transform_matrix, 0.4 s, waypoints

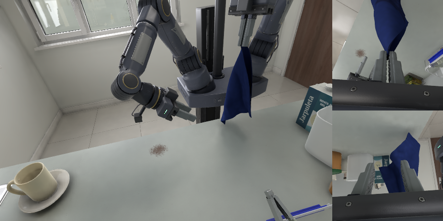R 455 -326 159, 0 78 -62, -100 -1 0, 41. L 407 -133 343, 15 -20 -97, 88 47 4, 3. Camera 903 -454 497, -82 10 -56, 20 97 -12
right matrix: 0.006 -1.000 -0.003 0.455 -0.624 -0.006 0.782 -0.326 -0.782 -0.003 -0.624 0.159; gripper: 0.041
left matrix: -0.447 0.882 0.147 0.407 0.861 0.469 -0.196 -0.133 -0.242 0.039 -0.970 0.343; gripper: 0.003

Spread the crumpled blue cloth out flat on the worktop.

right matrix: 0.035 -0.998 -0.042 0.462 -0.622 -0.055 0.781 -0.330 -0.782 -0.001 -0.623 0.158
left matrix: -0.045 0.989 0.143 0.408 0.984 0.068 -0.164 -0.126 -0.171 0.134 -0.976 0.342; gripper: 0.004
